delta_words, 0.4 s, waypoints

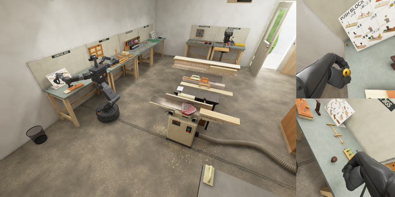R -1075 1222 2894, 0 100 0, -100 0 -3, 0, tips 21 44 80, 17 48 125, 6 44 75, -10 40 67, -22 38 60. L -1676 1245 2174, -1 100 0, 98 1 -21, 20, tips 14 -28 124, 23 -63 125, 6 -64 125, -10 -43 56, -22 -41 51. Base. Camera 2289, -1 59 80, 100 1 0

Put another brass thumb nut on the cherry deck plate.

R right 0t500500500i500500500m500500500r500500500l500500500 L right 143 up 25 away 79 cw 14 close 14t501487496i499507498m500507497r500500500l500500500
